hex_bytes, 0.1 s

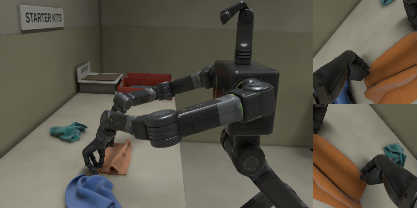R -203 585 1233, 19 98 1, -98 19 -6, 0, tips 15 38 125, 21 53 126, 4 52 126, -12 47 122, -27 49 109. L -216 585 1024, 18 98 -3, 97 -19 -16, 0, tips 15 -37 125, 21 -52 126, 2 -48 126, -13 -47 122, -28 -49 109. Base. Camera 602, 1 29 96, 100 -4 0

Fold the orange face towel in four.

8007FB7E17F58067FFFFF8008008008008008008008008008008008008008008007FE80B7DC800800800FFF800800800800800800800800800800800800800800800800800800
